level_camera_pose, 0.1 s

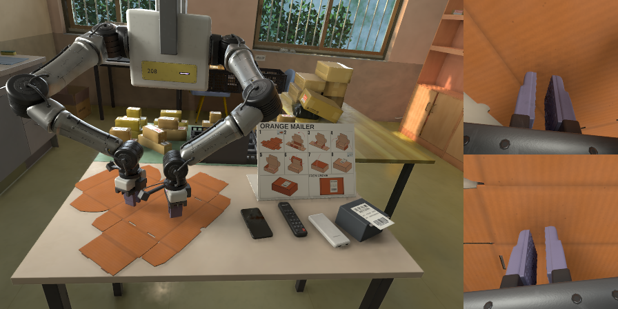R -282 601 781, 0 100 0, 36 0 93, 14. L -131 601 736, 0 100 0, -39 0 92, 14. Base. Camera 1436, 4 45 89, 100 -9 0
R429650445500600500536500593014 L467650434500600500461500592014 B500500500

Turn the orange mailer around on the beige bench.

R429650440500600500521500598014 L468650443500600500449500586014
